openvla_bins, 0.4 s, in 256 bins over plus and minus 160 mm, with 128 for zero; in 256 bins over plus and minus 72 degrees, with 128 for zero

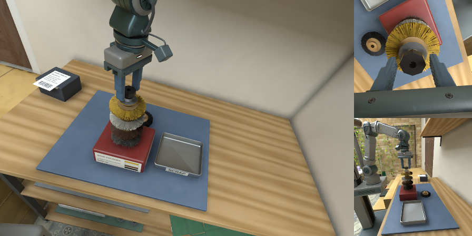R -126 -72 477, -22 69 69, -48 54 -69, 49. Camera 605, 22 -68 -70

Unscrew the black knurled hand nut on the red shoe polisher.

128 128 127 110 185 186 114
